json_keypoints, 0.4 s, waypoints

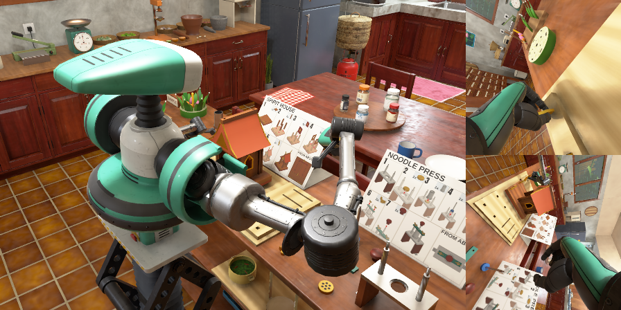R 456 -254 411, 61 -10 -78, 17 99 0, 20, tips 15 22 124, 15 71 126, 7 43 74, -10 40 66, -22 39 60. L 418 568 52, -36 2 -93, -6 -100 0, 0, tips 15 -36 125, 17 -54 126, 6 -44 74, -10 -40 66, -21 -39 59. Base. Camera -404 -794 986, 56 66 -51, 76 -65 0
{"right": {"points": [382.8, -241.1, 505.4, 452.9, -273.5, 411.4, 459.8, -234.0, 411.5], "thumb": [15.5, 22.3, 124.3], "index": [15.4, 71.4, 125.6], "middle": [6.5, 43.3, 74.3], "ring": [-9.6, 39.9, 66.1], "little": [-21.5, 39.2, 59.5]}, "left": {"points": [461.2, 565.4, 163.4, 417.0, 557.9, 51.6, 418.1, 577.9, 51.6], "thumb": [15.1, -36.1, 124.6], "index": [16.6, -53.5, 126.1], "middle": [6.4, -43.6, 74.1], "ring": [-9.8, -40.4, 65.8], "little": [-21.3, -39.4, 59.3]}, "base": [0.0, 0.0, 0.000]}

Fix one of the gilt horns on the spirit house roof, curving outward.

{"right": {"points": [382.8, -241.2, 505.4, 452.9, -273.7, 411.4, 459.8, -233.8, 411.5], "thumb": [15.6, 22.2, 124.3], "index": [15.3, 71.1, 125.5], "middle": [6.5, 43.4, 74.5], "ring": [-9.7, 39.9, 66.0], "little": [-21.2, 38.6, 58.8]}, "left": {"points": [460.6, 564.9, 183.0, 416.5, 557.5, 71.2, 417.6, 577.5, 71.2], "thumb": [15.2, -45.3, 121.3], "index": [18.5, -43.4, 122.7], "middle": [6.4, -43.6, 68.9], "ring": [-9.7, -40.4, 60.3], "little": [-20.3, -39.4, 55.9]}, "base": [0.0, -0.3, 0.000]}
